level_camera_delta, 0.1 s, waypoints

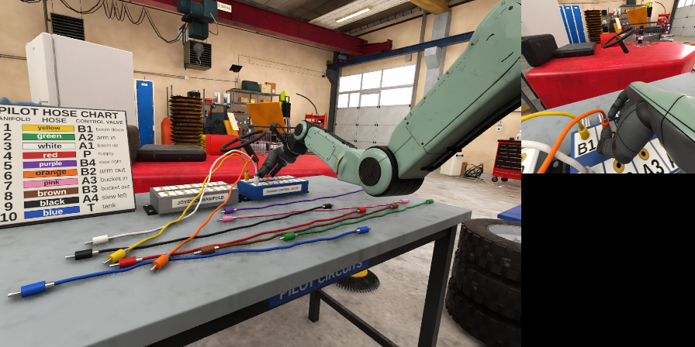R -2 185 963, -62 78 2, 4 1 100, 11, tips 22 35 129, 23 77 131, 8 53 89, -13 48 80. Camera 1100, 1 18 98, 100 -4 0

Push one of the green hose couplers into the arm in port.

R534480499501500500501t500500500i500500500m500500499r500500500
